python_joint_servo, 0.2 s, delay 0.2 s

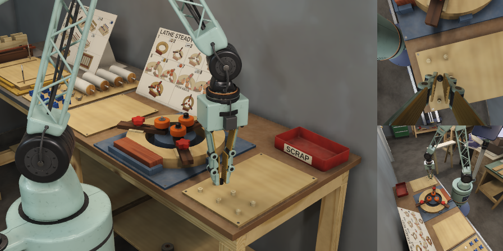R joints 129 14 135 0 31 73, -268 -373 70, 0 0 -100, -36 -93 0, 17. Torso joints 10. Camera -1154 538 827, 67 -60 -43, -67 -74 -1
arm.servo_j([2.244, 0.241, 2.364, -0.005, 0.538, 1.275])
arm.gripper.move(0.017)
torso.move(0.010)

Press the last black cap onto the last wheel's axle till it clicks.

arm.servo_j([2.161, 0.204, 2.384, -0.005, 0.554, 1.358])
arm.gripper.move(0.009)
